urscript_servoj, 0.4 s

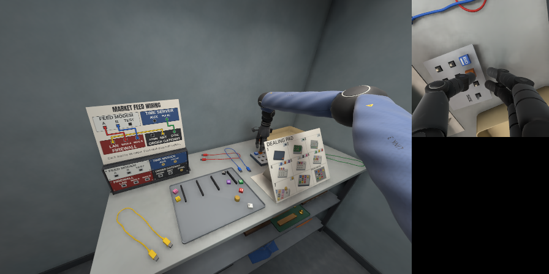R joints 106 19 -125 52 -74 28 122, 1032 -283 65, 4 0 -100, 100 2 4, 20, tips 0 -21 176, 15 22 179, -15 21 178. Torso joints 549. Base. Camera 148 6 594, 88 11 -46, 12 -99 0
servoj([1.8564, 0.3356, -2.1738, 0.9128, -1.2892, 0.4920, 2.1242])
rq_move(221)
set_thumb([0.000, -0.021, 0.176])
set_index([0.015, 0.022, 0.179])
set_middle([-0.015, 0.021, 0.178])
set_torso([0.549])
set_base([0.000, 0.000, 0.0000])

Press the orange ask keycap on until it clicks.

servoj([1.8436, 0.3386, -2.1686, 0.9155, -1.2781, 0.4806, 2.1334])
rq_move(217)
set_thumb([0.000, -0.024, 0.177])
set_base([0.000, 0.000, 0.0003])
